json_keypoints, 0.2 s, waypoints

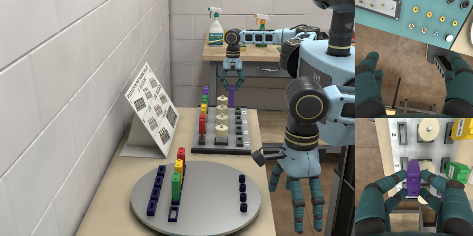R 170 -624 179, 2 8 -100, 96 -27 0, 18, tips 19 -18 130, 19 17 130, -19 16 131, -19 -18 130. L 358 442 338, 0 0 -100, 0 -100 0, 112, tips 19 66 131, 19 -66 131, -19 -66 131, -19 66 131. Base. Camera 688 1088 843, -14 -90 -42, -99 16 -2
{"right": {"points": [167.1, -633.7, 298.4, 151.3, -618.9, 178.8, 188.3, -629.3, 178.8], "thumb": [19.0, -17.5, 129.9], "index": [18.6, 17.1, 130.3], "middle": [-18.6, 16.2, 130.6], "ring": [-18.6, -18.4, 130.3]}, "left": {"points": [357.7, 442.1, 458.1, 357.6, 376.0, 338.2, 357.5, 507.7, 338.0], "thumb": [18.6, 66.1, 131.0], "index": [18.6, -66.1, 131.0], "middle": [-18.6, -66.1, 131.0], "ring": [-18.6, 66.1, 131.0]}, "base": [0.0, 0.0, 0.000]}

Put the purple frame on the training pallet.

{"right": {"points": [100.2, -735.5, 236.9, 91.4, -723.3, 117.3, 114.2, -729.7, 117.3], "thumb": [18.9, -7.1, 125.9], "index": [18.6, 0.7, 123.5], "middle": [-18.6, -2.6, 122.4], "ring": [-18.6, -0.4, 123.0]}, "left": {"points": [357.7, 441.3, 458.6, 357.6, 375.3, 338.6, 357.6, 507.0, 338.5]}, "base": [-0.2, -0.3, 0.000]}
